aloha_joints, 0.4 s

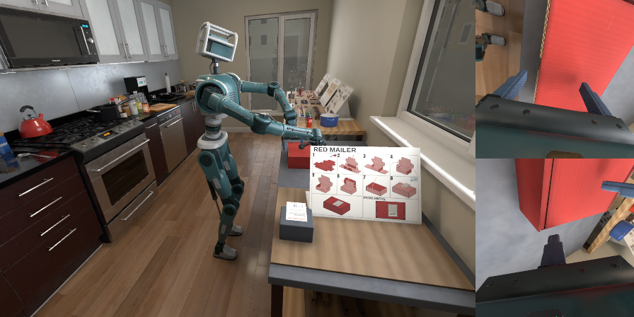R joints 66 23 -82 46 115 -48 -16, 641 -105 99, 25 63 -74, -40 76 51, 0. L joints 86 4 -113 74 84 -64 -15, 494 -25 101, 13 0 -99, 99 0 13, 100. Torso joints 481. Base. Camera 415 -1383 648, -19 89 -42, 98 18 -6
[1.499, 0.061, -1.972, 1.299, 1.472, -1.120, -0.268, 0.91, 1.158, 0.407, -1.436, 0.807, 2.012, -0.843, -0.281, 0.00, 0.481, 0.000, 0.000, 0.000]

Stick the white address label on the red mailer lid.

[1.575, 0.134, -1.938, 1.425, 1.487, -1.168, -0.159, 0.80, 1.328, 0.721, -1.668, 1.313, 1.738, -0.672, 0.248, 0.14, 0.480, 0.000, 0.000, 0.000]
